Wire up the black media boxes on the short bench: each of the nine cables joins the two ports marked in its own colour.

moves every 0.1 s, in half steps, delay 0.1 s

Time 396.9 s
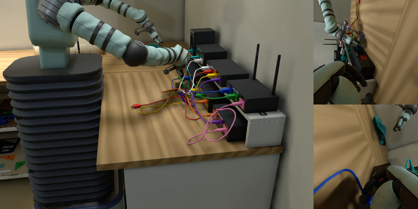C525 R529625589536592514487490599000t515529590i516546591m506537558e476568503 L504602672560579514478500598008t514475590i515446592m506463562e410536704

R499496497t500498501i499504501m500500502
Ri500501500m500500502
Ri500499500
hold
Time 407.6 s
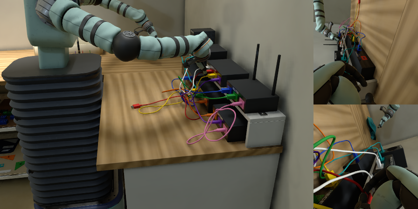C525 R547601542539591515486489598000t516532589i516544591m506537555e474555477 L503602672560579514478500598008t514475590i515446592m506463562e410537704

R505498496
R497498498
hold
hold
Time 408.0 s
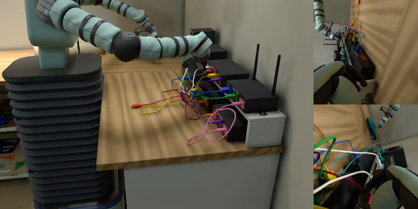C525 R547601542539591515486490599000t516531589i516544591m506538553e473555476 L504602672560579514478500598008t514475590i515446592m506463562e410537704

hold
Rt500512494
Rt500508496i502493495m500500502
Rt499500499i500502499m500499506
Rt499494501i499509501m500500506
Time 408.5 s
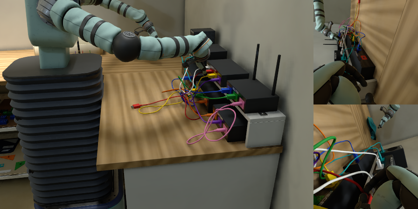C525 R547601542539591515486490599000t516531589i516544591m506538553e473554476 L504602672560579514478500598008t514475590i515446592m506463562e410536704

Rt499493502i499510501m500500503
Rt499494502i499509501m500500502
Rt499496501i499505500m500499504
Ri499502500
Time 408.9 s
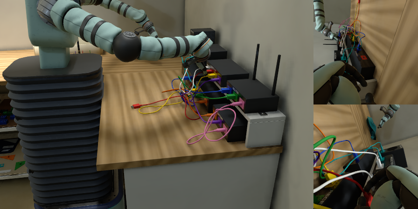C525 R547601542539591515486490599007t515526591i515553591m506537559e473554476 L504602672560579514478500598008t514475590i515446592m506463562e410536704

Ri500499500
hold
R495492497t499499500
R482476495i500499500
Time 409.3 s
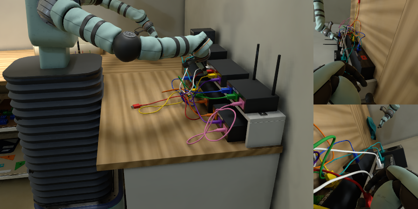C525 R547601542539591515486490599009t515524591i515555592m506536562e473554476 L504602672560579514478500598008t514475590i515446592m506463562e410536704

R466458494
R437460491t500501500
R410470488
R399478487e451470435
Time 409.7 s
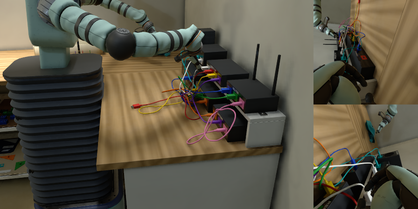C525 R537594540539591515487490599009t514524591i515554592m506536562e470550468 L504602672560579514478500598008t514475590i515446592m506463562e410536704

R397484486
R399488487
R400490488
R409492489
